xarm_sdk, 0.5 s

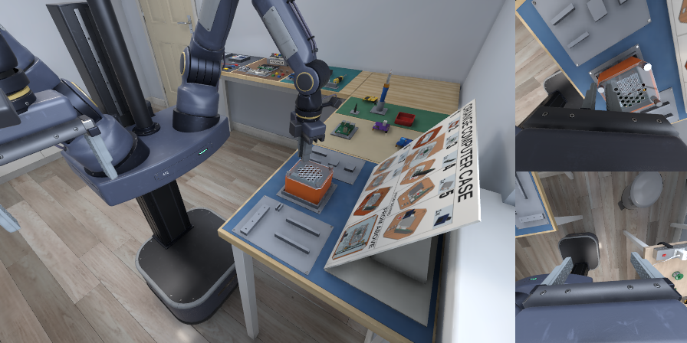R 363 -300 273, 0 0 -100, 0 -100 0, 110. L 454 211 83, 0 0 -100, 86 -52 0, 16. Base. Camera 716 -311 484, -50 60 -62, 78 62 -4
right.set_servo_cartesian([362.6, -299.5, 273.2, -180.0, 0.1, 0.0])
right.set_gripper_position(850)
left.set_servo_cartesian([454.2, 211.4, 83.3, -179.9, 0.0, 58.9])
left.set_gripper_position(126)
base.move(0.0, 0.0, 0.0)

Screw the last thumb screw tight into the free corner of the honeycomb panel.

right.set_servo_cartesian([362.5, -299.4, 273.3, -180.0, 0.0, 0.0])
left.set_servo_cartesian([453.9, 210.9, 83.4, -179.8, -0.1, 126.3])
